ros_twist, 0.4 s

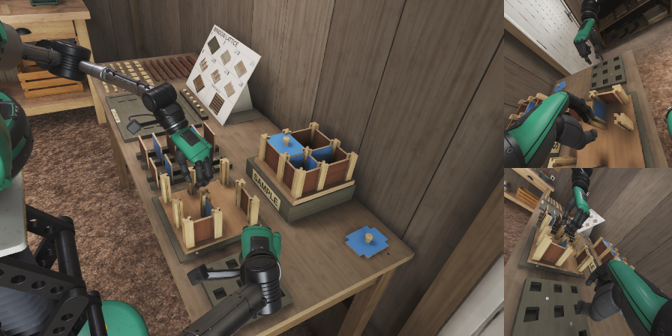R 442 -254 112, 18 30 -94, 46 82 35, 19, tips 15 23 125, 15 71 125, 6 43 74, -10 41 66, -21 39 59. L 416 1 136, 1 0 -100, -47 88 -1, 18, tips 15 -30 125, 24 -63 125, 7 -63 126, -10 -40 66, -22 -39 59. Base. Camera 190 -638 703, 42 67 -61, 87 -48 6

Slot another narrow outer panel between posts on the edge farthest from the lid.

right_twist: {linear: {x: 0.000, y: 0.000, z: 0.000}, angular: {x: 0.00, y: 0.00, z: 0.00}}
right_gripper: {position: 0.019}
right_thumb: {thumb_x: 0.000, thumb_y: 0.000, thumb_z: 0.000}
right_index: {index_x: 0.000, index_y: 0.000, index_z: 0.000}
right_middle: {middle_x: 0.000, middle_y: 0.000, middle_z: 0.000}
right_ring: {ring_x: 0.000, ring_y: 0.000, ring_z: 0.000}
right_little: {little_x: 0.000, little_y: 0.000, little_z: 0.000}
left_twist: {linear: {x: 0.023, y: 0.133, z: -0.002}, angular: {x: 0.01, y: 0.00, z: 0.69}}
left_gripper: {position: 0.019}
left_thumb: {thumb_x: 0.000, thumb_y: 0.000, thumb_z: 0.000}
left_index: {index_x: 0.000, index_y: 0.000, index_z: 0.000}
left_middle: {middle_x: 0.000, middle_y: 0.000, middle_z: 0.000}
left_ring: {ring_x: 0.000, ring_y: 0.000, ring_z: 0.000}
left_little: {little_x: 0.000, little_y: 0.000, little_z: 0.000}
cmd_vel: {linear: {x: 0.000, y: 0.000}, angular: {z: 0.000}}
